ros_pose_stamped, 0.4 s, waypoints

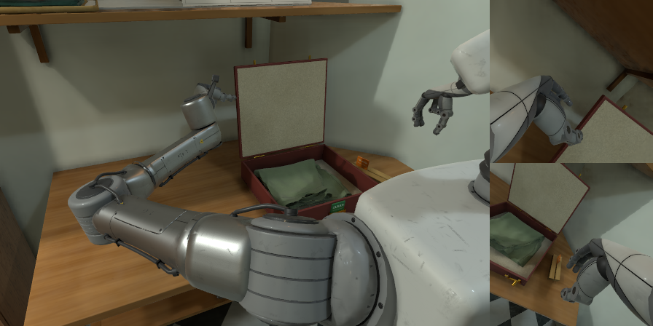R 517 -391 293, 0 0 -100, 100 5 0, 43, tips 14 21 134, 25 80 135, 7 80 135, -11 43 71. L 829 141 334, 52 -82 -25, -85 -52 -9, 36, tips 12 -13 134, 16 -84 135, 7 -47 80, -11 -43 71. Base. Camera -123 355 659, 82 -25 -52, -28 -96 1
right_pose: {position: {x: 0.5166, y: -0.3911, z: 0.2933}, orientation: {x: 0.689, y: 0.725, z: -0.001, w: 0.000}}
right_gripper: {position: 0.0427}
right_thumb: {thumb_x: 0.0138, thumb_y: 0.0214, thumb_z: 0.1344}
right_index: {index_x: 0.0255, index_y: 0.0804, index_z: 0.1355}
right_middle: {middle_x: 0.0067, middle_y: 0.0802, middle_z: 0.1352}
right_ring: {ring_x: -0.0107, ring_y: 0.0431, ring_z: 0.0712}
left_pose: {position: {x: 0.8292, y: 0.1411, z: 0.3338}, orientation: {x: 0.676, y: -0.410, z: 0.550, w: 0.270}}
left_gripper: {position: 0.0363}
left_thumb: {thumb_x: 0.0125, thumb_y: -0.0133, thumb_z: 0.1340}
left_index: {index_x: 0.0163, index_y: -0.0844, index_z: 0.1354}
left_middle: {middle_x: 0.0066, middle_y: -0.0472, middle_z: 0.0797}
left_ring: {ring_x: -0.0109, ring_y: -0.0434, ring_z: 0.0710}
base: {forward: 0.0000, left: 0.0000, turn_left: 0.000}

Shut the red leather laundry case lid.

right_pose: {position: {x: 0.5166, y: -0.3910, z: 0.2934}, orientation: {x: 0.689, y: 0.725, z: 0.000, w: 0.000}}
right_gripper: {position: 0.0429}
right_thumb: {thumb_x: 0.0140, thumb_y: 0.0211, thumb_z: 0.1344}
right_index: {index_x: 0.0254, index_y: 0.0805, index_z: 0.1354}
right_middle: {middle_x: 0.0066, middle_y: 0.0803, middle_z: 0.1351}
right_ring: {ring_x: -0.0108, ring_y: 0.0431, ring_z: 0.0713}
left_pose: {position: {x: 0.8601, y: 0.1407, z: 0.3412}, orientation: {x: 0.685, y: -0.304, z: 0.569, w: 0.339}}
left_gripper: {position: 0.0295}
left_thumb: {thumb_x: 0.0126, thumb_y: -0.0181, thumb_z: 0.1340}
left_index: {index_x: 0.0163, index_y: -0.0784, index_z: 0.1354}
left_middle: {middle_x: 0.0066, middle_y: -0.0466, middle_z: 0.0770}
left_ring: {ring_x: -0.0109, ring_y: -0.0434, ring_z: 0.0689}
